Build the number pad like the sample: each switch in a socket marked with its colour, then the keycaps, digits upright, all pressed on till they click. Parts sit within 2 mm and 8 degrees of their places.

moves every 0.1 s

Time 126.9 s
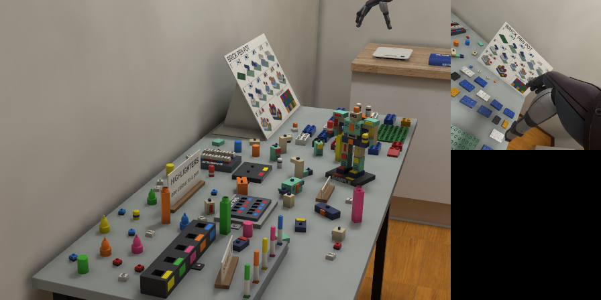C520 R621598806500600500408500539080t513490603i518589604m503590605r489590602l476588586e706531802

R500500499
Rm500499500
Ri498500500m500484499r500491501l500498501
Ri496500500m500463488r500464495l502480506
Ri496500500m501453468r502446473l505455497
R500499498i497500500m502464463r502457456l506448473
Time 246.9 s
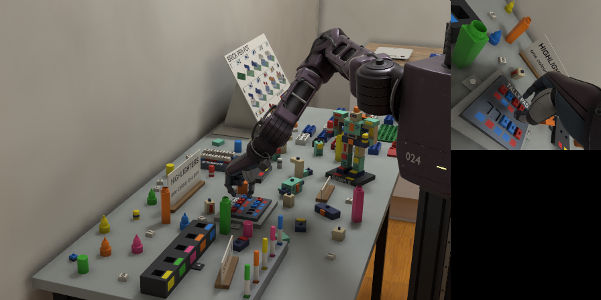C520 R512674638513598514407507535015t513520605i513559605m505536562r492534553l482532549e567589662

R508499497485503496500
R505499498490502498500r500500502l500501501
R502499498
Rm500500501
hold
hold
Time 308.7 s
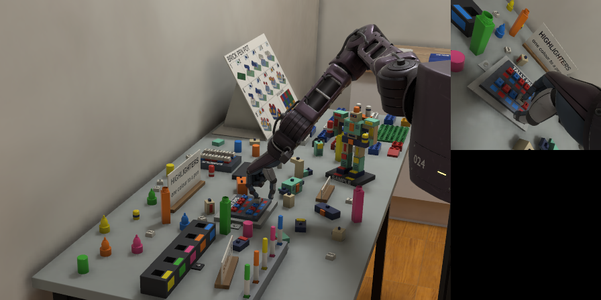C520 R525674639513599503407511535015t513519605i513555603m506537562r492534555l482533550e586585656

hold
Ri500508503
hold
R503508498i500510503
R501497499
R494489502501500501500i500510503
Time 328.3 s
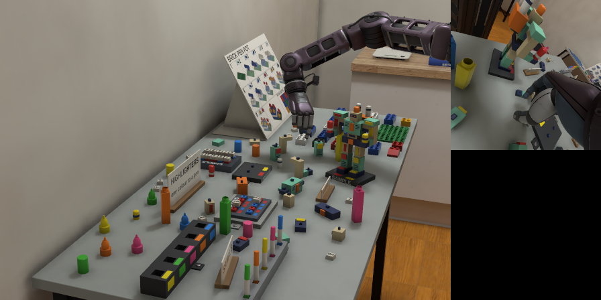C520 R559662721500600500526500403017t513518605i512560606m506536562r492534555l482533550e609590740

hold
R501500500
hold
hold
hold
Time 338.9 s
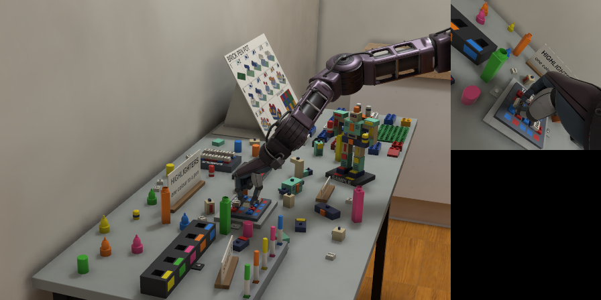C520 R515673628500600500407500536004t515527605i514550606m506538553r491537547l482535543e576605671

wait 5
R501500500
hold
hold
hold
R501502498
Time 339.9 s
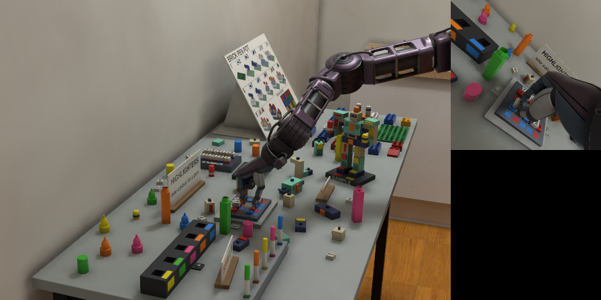C520 R516673628500600500406500534004t515527605i514550606m506538553r491537547l482535543e576605672

R501504498
R501505498
R501505499
R501504499
R501502499
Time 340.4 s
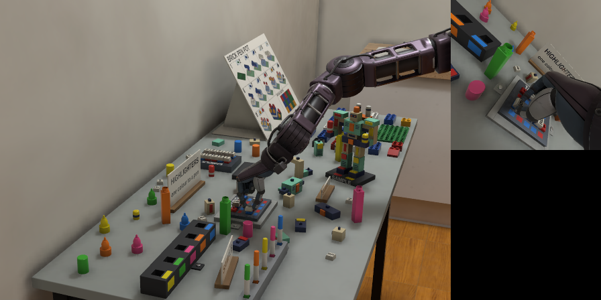C520 R516675627500600500406500534004t515527605i514550606m506538553r491537547l482535543e577607671

Rt501516495
hold
hold
Rt500508497i500492497
Rt501500500i500500501
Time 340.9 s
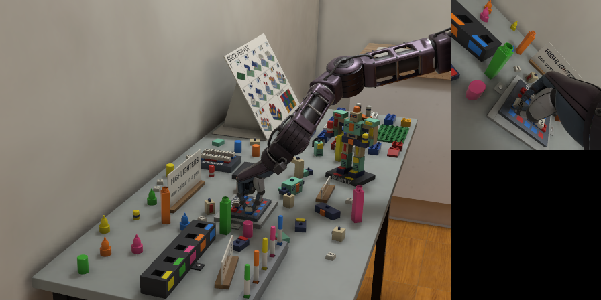C520 R516676627500600500406500534005t514526605i514550606m506538553r491537547l482535543e577607671

Rt500498500i500502500
Rt500496500i500503500
Rt499491500i500510499m500499502r500500501l500500501
Ri499510499m500499506r500498505l501498502
Rt499497500i499506499m500498506r500499503l500498504
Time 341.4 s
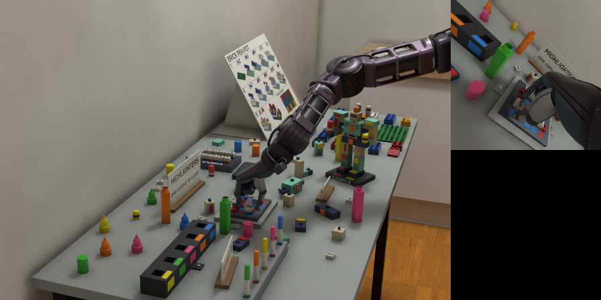C520 R516676627500600500406500534018t514518605i513561606m506536556r491535550l482534544e577607671

Rt499500500i499501500m499499506r500498505l500499503
Rm499500504r500500503l500500502
Ri500499500l500501503
R501496500r500500502
R501489499m500501501l501500501
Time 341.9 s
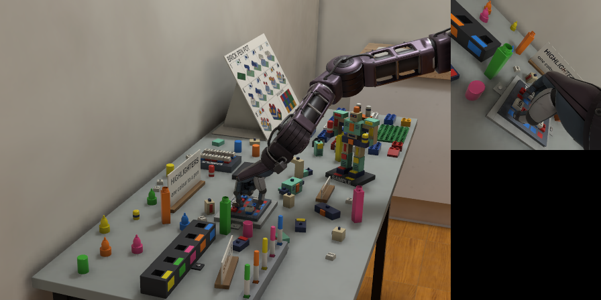C520 R516675627500600500406500534017t513518605i513560606m505536561r491535553l481534548e577607671

R505487497499500496500l501500501
R512492493497501489500r500500501
R514497492496501488500l500500501
R508500495r500499501
R503502499499500498500l500499501
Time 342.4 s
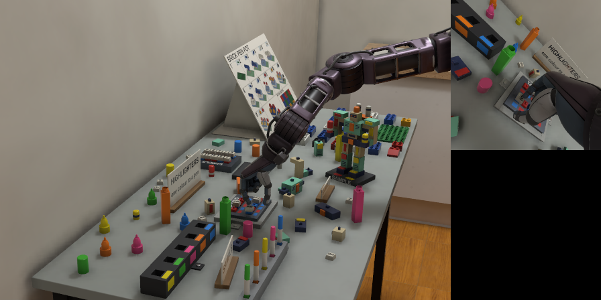C520 R521672625513599496407513535017t513518605i513560606m505537562r491534555l482534550e576605671

R501503499
R501505499
R501510499
R502514500
R503518500
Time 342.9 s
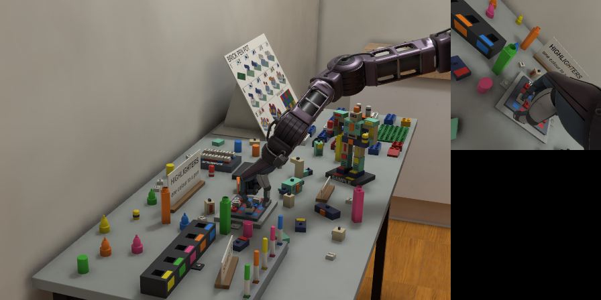C520 R520674625511599495407512535016t513518605i513558605m505537562r491533556l482533550e577606671

R503520499
Ri499503501
Ri499504502
R505518499i499505503
Ri499506503
R504511499i499507503e500501497
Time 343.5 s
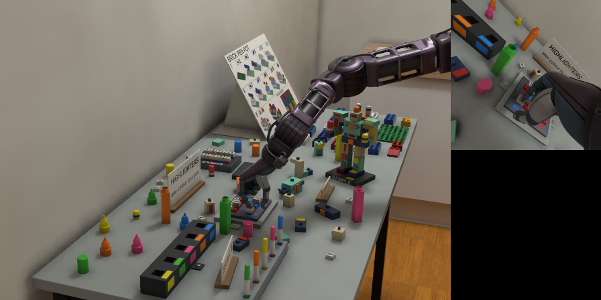C520 R520674625510599495407511535015t513519605i513556604m505537562r491533556l482533550e577607670

R502499499i499508503
R501490499502500500500i499508502
R500486500504500509500i499507501
R502484500504500512500i500499499
R503486499i500496499
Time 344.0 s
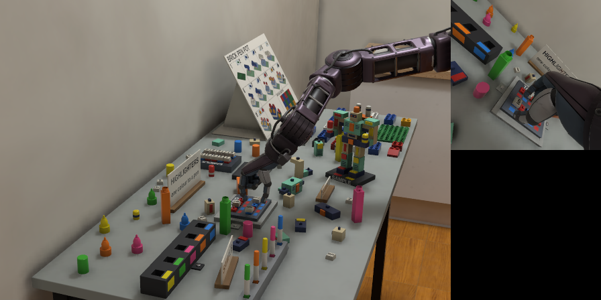C520 R520669625501600499406502535019t513519605i512564607m505537562r491533556l482533550e576603672

R502490499
hold
hold
hold
B498498500
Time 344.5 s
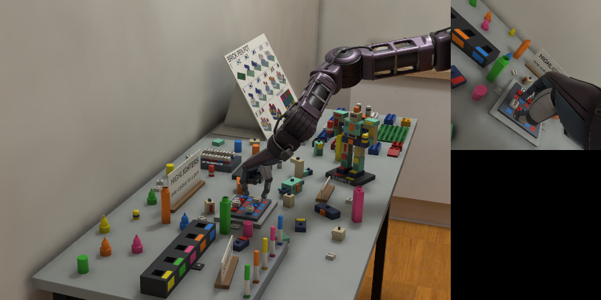C520 R520667625500600500406500535017t513518605i512561606m505537562r491533556l482533550e576602673

B491490500
B480480500
B470470501
B463463501
B459459501
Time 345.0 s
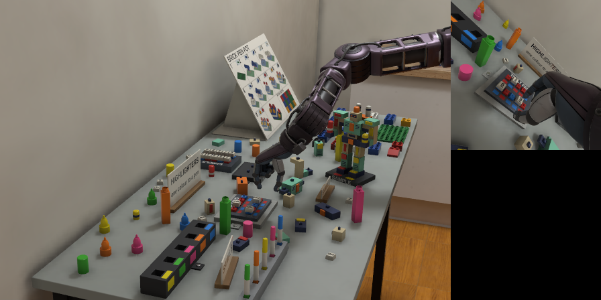C520 R530667638500600500406500535017t513518605i512561606m505537562r491533556l482533550e585601686

B458458501
B461460501
R500500498 B465465501
B472473500
B482482500
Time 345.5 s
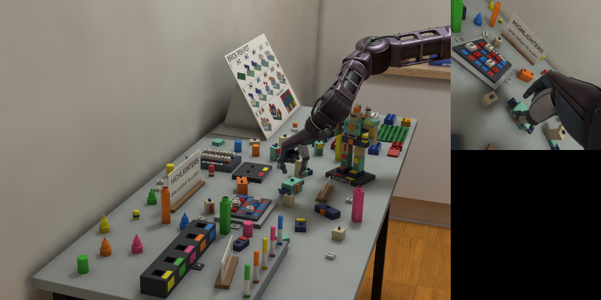C520 R545667660500600500406500535017t513518605i512561606m505537562r491533556l482533550e602602708

B492491500
hold
hold
hold
hold
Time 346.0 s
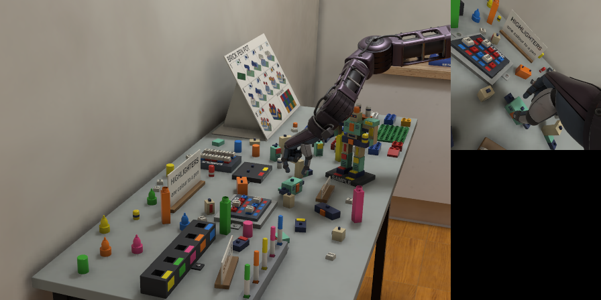C520 R547667662500600500406500534017t513518605i512561606m505537562r491533556l482533550e603602711

hold
hold
hold
R502492512500498500500e498488515
R504484526500496500500e497478530
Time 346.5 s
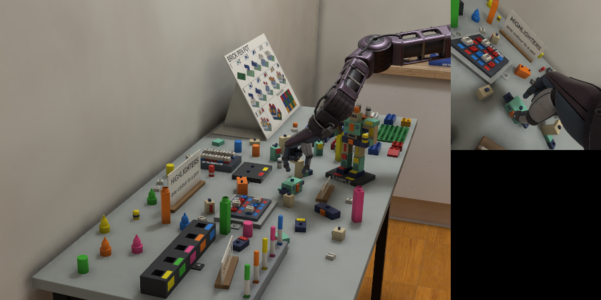C520 R548666665500600500406500533017t513518605i512561606m505537562r491533556l482533550e603600713

R505478539500494500500e499476542
R505475545501493500500e504477549
R505473548501493500500
R506475548501493500500
R506482549500492500500
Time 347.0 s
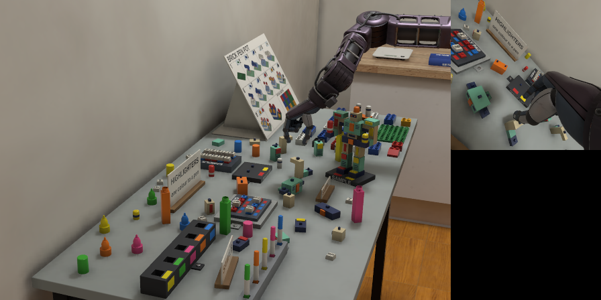C520 R550653688500600501402499522017t513518605i512561606m505537562r491533556l482533550e606588739

R505491550500492499500
R505500552501492499500
R506505553501492500500
R506508553501492500500
R506509553500492500500
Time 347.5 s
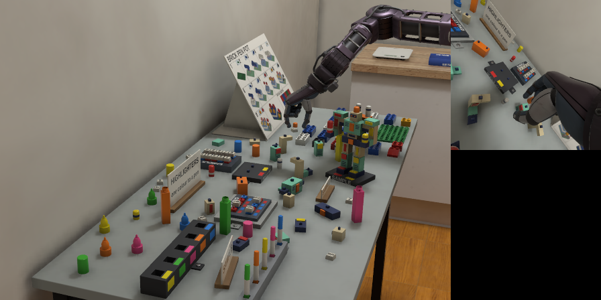C520 R552653713500600501400500509017t513518605i512561606m505537562r491533556l482533550e619588763

R506511552500492500500
R506512553501492500500
R506514552501492500500e524501523
R505515551501492500500
R505514551500492500500
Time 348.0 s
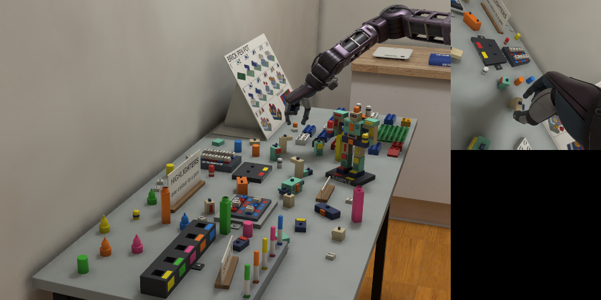C520 R555660741500600502400500493017t513518605i512561606m505537562r491533556l482533550e633590776

R506515552501492500500
R506516553501492500500
R505515551502492501500
R505515551502492501500
R506515551504492501500
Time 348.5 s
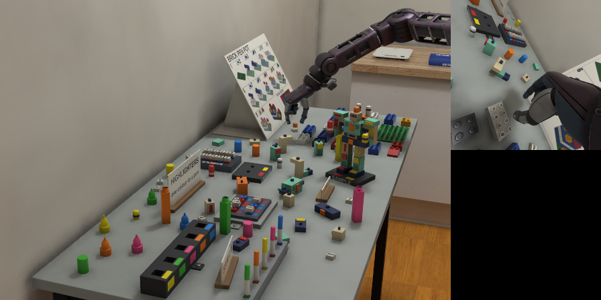C520 R558669772499600503402500478017t513518605i512561606m505537562r491533556l482533550e640595781

R506515549508492502500
R506514546513492504500
R505512535516494505500
R504508523516496505500
R502504510511497504500
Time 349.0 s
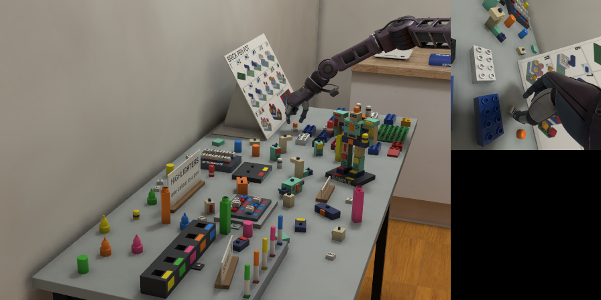C520 R560676794492597524406500467017t513518605i512561606m505537562r491533556l482533550e642600782

R501501502
hold
hold
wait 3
R501498497
hold
